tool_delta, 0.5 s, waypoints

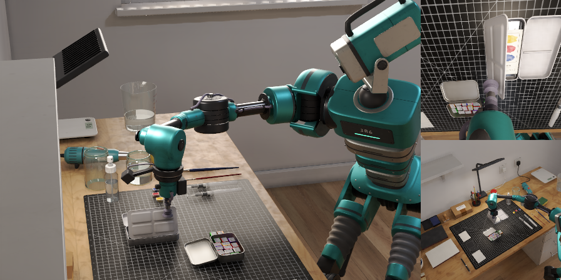R -101 754 1386, -3 100 0, -41 -1 91, 40. Camera 823, 0 38 93, 100 0 0

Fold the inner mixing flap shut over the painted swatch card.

R485562534501496500500
